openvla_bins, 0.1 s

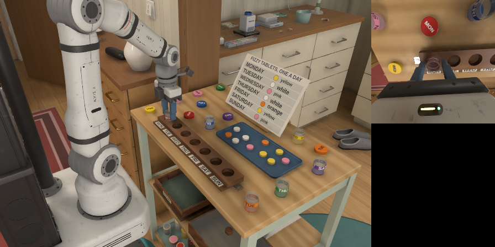R -60 -36 1131, 2 84 55, 55 45 -71, 43. Base. Camera 627, -2 -84 -54

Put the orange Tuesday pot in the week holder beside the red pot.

128 122 125 128 128 128 114 128 128 128
